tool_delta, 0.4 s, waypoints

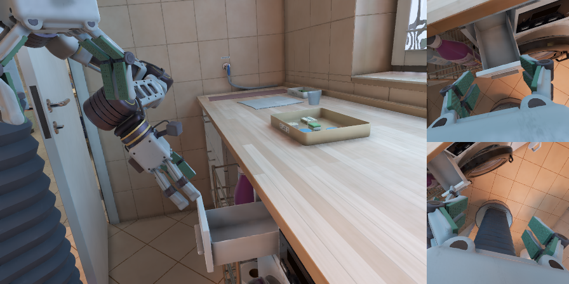R -163 41 298, 0 100 0, -59 0 -81, 112. L -85 267 522, 51 85 9, 16 0 -99, 91. Camera 1155, -3 31 95, 100 10 0

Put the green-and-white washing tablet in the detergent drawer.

R500500500500500500500 L595465473500482501485
